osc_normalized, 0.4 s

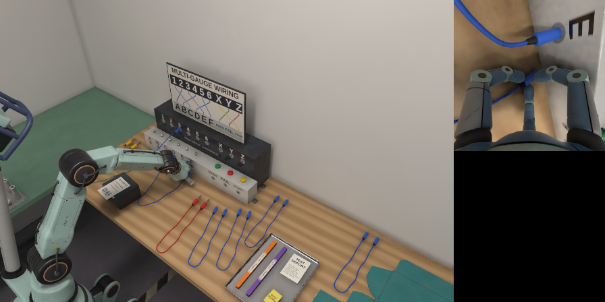R 634 -40 9, 54 17 -82, 66 -70 29, 19, tips 0 -17 132, 15 9 133, -16 9 132. Base. Camera -168 -976 1186, 58 50 -65, 64 -77 -3

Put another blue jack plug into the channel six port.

[0.001, 0.002, -0.018, 0.000, 0.000, 0.000, 1.00, 0.000, 0.002, -0.006, -0.009, -0.005, -0.012, 0.006, -0.008, -0.011, 0.000, 0.000, 0.000]
